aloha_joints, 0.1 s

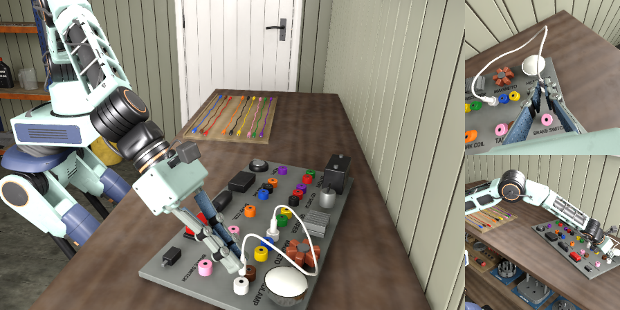R joints 60 56 8 66 42 27 -70, 574 -586 75, 65 -24 -72, -35 -94 0, 10. Torso joints 267. Base. Camera 614 -1035 446, -8 91 -40, 100 9 0
[1.041, 0.982, 0.147, 1.156, 0.729, 0.472, -1.216, 0.07, 0.267, 0.000, 0.000, 0.000]

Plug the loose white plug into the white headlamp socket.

[1.040, 1.000, 0.148, 1.154, 0.727, 0.460, -1.224, 0.00, 0.267, 0.000, 0.000, 0.000]
